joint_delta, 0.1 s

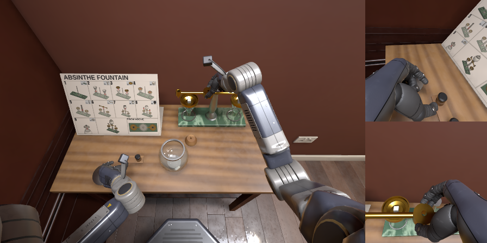R joints 20 41 -39 93 15 -82 55, 599 -104 259, 15 40 -91, 93 -36 -1, 36, tips 15 20 124, 24 71 126, 6 72 125, -10 43 56, -22 42 51. L joints -55 -29 17 107 -48 -80 155, 373 263 76, 71 0 -71, 0 -100 0, 26, tips 15 -18 124, 15 -75 126, 6 -44 74, -10 -40 66, -22 -39 60. Torso joints 702. Base. Head 0 54. Camera 106 1 734, 59 0 -81, 0 -100 0

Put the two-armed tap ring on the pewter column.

R516570519428560518458485t503521495i498490498m500488496r500500500l501499500 L500500500501500500500499t500500500i500500500m500500499r500500500l500500500 B500500500 E501500
